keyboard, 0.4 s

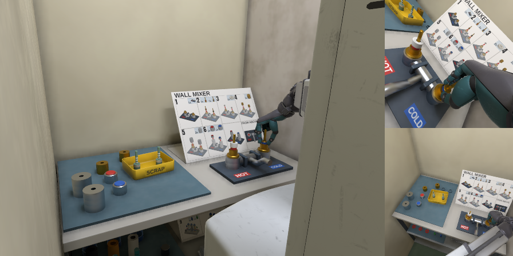R 291 337 996, -2 100 0, -76 -2 65, 19, tips 15 30 122, 24 63 123, 6 66 123, -7 29 64, -16 31 56. Base. Camera 433, 1 28 96, 100 -2 0

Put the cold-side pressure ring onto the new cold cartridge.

> r44 z11 thumb 0 -4 0 index 0 4 0 middle 0 3 0 ring -1 0 7 little -1 0 6
